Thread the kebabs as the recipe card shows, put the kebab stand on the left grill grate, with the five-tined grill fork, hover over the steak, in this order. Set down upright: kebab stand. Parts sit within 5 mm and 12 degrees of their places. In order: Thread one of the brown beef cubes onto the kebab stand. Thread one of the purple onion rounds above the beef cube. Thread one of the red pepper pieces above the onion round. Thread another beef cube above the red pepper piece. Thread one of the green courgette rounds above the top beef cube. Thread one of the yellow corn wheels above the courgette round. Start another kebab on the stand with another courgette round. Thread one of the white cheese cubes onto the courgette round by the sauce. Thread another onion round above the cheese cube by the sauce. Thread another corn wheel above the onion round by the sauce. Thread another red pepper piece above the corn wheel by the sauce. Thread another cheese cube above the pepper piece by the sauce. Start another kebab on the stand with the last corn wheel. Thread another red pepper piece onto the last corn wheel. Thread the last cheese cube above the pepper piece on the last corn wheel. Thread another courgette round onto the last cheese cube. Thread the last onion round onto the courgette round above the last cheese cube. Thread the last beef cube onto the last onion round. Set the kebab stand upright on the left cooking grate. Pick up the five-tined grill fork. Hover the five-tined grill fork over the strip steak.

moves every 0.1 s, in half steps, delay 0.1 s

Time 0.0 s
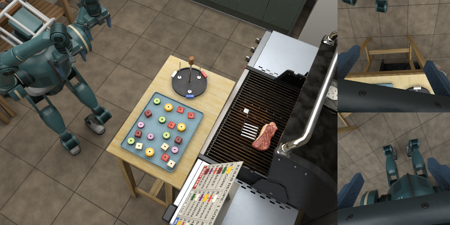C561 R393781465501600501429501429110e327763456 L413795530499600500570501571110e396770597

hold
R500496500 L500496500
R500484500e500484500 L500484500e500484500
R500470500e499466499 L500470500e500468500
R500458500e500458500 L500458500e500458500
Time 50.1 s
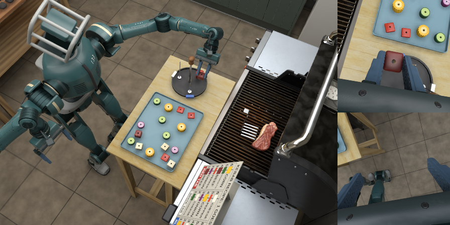C561 R390795371525596484445500417110e318789366 L541817487475582449410499544030e492793550

L519494604500498500500
L510502599501496499500
L503510583
L500512566
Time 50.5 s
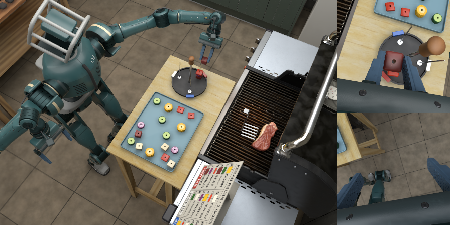C561 R390795371525596484445500417110e318789366 L544817508476583449409500542030e489794559

L498512548
L499508527
L499504510
hold
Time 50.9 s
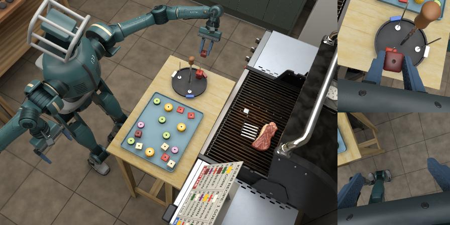C561 R390795371525596484445500417110e318789366 L544819516476583449409499542030e487795562

L500500500
hold
L497500492
L490500476
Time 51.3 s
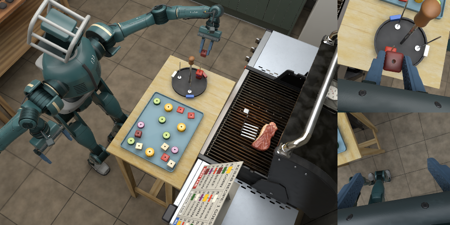C561 R390795371525596484445500417110e318789366 L544819516476583449409499542030e487795562

L487500468
L487500468
L488504475
L494510486
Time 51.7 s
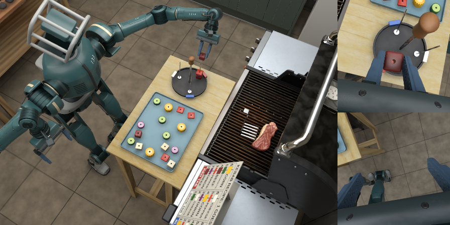C561 R390795371525596484445500417110e318789366 L541819508476583450409499542030e487796563

L497516494
L500522500
L500532500
L500540500
